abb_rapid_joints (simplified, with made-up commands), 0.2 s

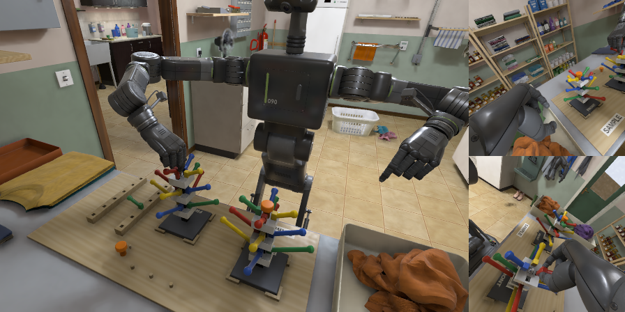R joints 98 51 -100 87 129 -68 -58, 464 -200 247, -9 2 -100, 7 100 2, 0, tips 15 35 124, 16 57 126, 7 44 65, -9 41 58, -20 38 54. L joints 114 103 -105 127 102 -46 10, 361 325 313, 15 -39 -91, -93 26 -26, 18, tips 15 -24 124, 16 -70 125, 6 -44 74, -10 -40 66, -22 -39 60. Torso joints 371. Base. Camera 959 189 644, -80 -34 -50, -40 92 2
T_ROB_R: MoveAbsJ [97.5,51.4,-99.8,86.9,129.3,-67.6,-57.5], v10, fine, tool0;
T_ROB_R: g_MoveTo 0.4;
T_ROB_R: Set_thumb [14.9,35.1,123.6];
T_ROB_R: Set_index [16.1,57.0,125.5];
T_ROB_R: Set_middle [6.8,44.0,64.9];
T_ROB_R: Set_ring [-9.3,41.0,57.5];
T_ROB_R: Set_little [-20.3,38.3,54.0];
T_ROB_L: MoveAbsJ [114.3,103.2,-104.7,127.1,102.3,-46.1,9.8], v10, fine, tool0;
T_ROB_L: g_MoveTo 18.1;
T_ROB_L: Set_thumb [15.1,-23.8,124.0];
T_ROB_L: Set_index [15.6,-69.9,125.3];
T_ROB_L: Set_middle [6.0,-43.8,74.1];
T_ROB_L: Set_ring [-9.7,-40.4,65.9];
T_ROB_L: Set_little [-21.6,-39.1,59.9];
Set_torso [370.5];
Set_base [0.0,0.0,0.0];

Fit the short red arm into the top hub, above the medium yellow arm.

T_ROB_R: MoveAbsJ [97.0,51.5,-99.8,87.0,129.1,-67.2,-57.7], v30, fine, tool0;
T_ROB_R: g_MoveTo 0.0;
T_ROB_R: Set_thumb [20.0,71.1,103.9];
T_ROB_R: Set_index [23.9,19.8,102.4];
T_ROB_R: Set_middle [6.7,43.9,65.0];
T_ROB_R: Set_ring [-9.4,41.2,57.1];
T_ROB_R: Set_little [-20.2,38.1,54.4];
T_ROB_L: g_MoveTo 17.6;
T_ROB_L: Set_thumb [15.1,-23.9,124.0];
T_ROB_L: Set_index [15.5,-69.5,125.2];
T_ROB_L: Set_middle [5.9,-43.9,74.3];
T_ROB_L: Set_ring [-9.7,-40.5,65.9];
T_ROB_L: Set_little [-21.1,-39.1,59.3];
Set_base [0.1,-0.1,0.0];
